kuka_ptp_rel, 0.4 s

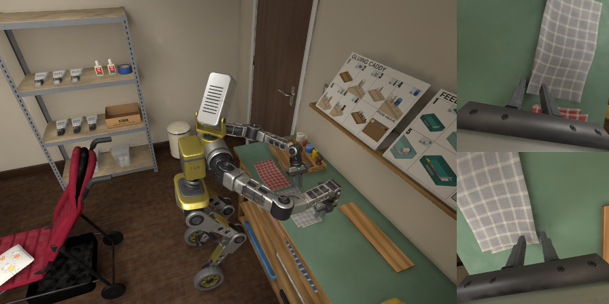R joints 84 61 -89 76 94 -84 -77, 491 -395 30, -1 10 -99, 100 4 0, 29. L joints 76 -10 -77 54 80 -73 -28, 486 -176 34, 1 -39 -92, -100 -3 0, 29. Torso joints 308. Base. Camera -217 -1107 1093, 24 76 -60, 95 -30 0

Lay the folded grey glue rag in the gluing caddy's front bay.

R: PTP_REL {A1 -1.75, A2 -0.39, A3 -0.19, A4 -0.82, A5 -0.25, A6 1.81, A7 -0.08}
L: PTP_REL {A1 -1.60, A2 -0.40, A3 -0.56, A4 -1.25, A5 -0.82, A6 1.34, A7 -0.99}
